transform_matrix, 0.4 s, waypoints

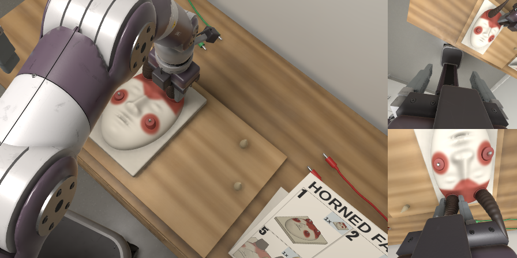R 530 -186 101, -1 0 -100, 29 96 0, 30. L 348 39 364, 0 0 -100, 0 -100 0, 94. Base. Camera 194 -343 857, 34 10 -94, 42 -91 6
right matrix: -0.957 0.290 -0.009 0.530 0.290 0.957 -0.002 -0.186 0.008 -0.004 -1.000 0.101; gripper: 0.030
left matrix: 1.000 0.000 -0.002 0.348 0.000 -1.000 0.001 0.039 -0.002 -0.001 -1.000 0.364; gripper: 0.094
base: 0.000 0.000 0.000

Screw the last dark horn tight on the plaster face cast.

right matrix: -0.921 0.391 -0.002 0.531 0.391 0.921 0.001 -0.187 0.002 0.000 -1.000 0.101; gripper: 0.072
left matrix: 1.000 0.000 -0.001 0.349 0.000 -1.000 0.001 0.039 -0.001 -0.001 -1.000 0.364
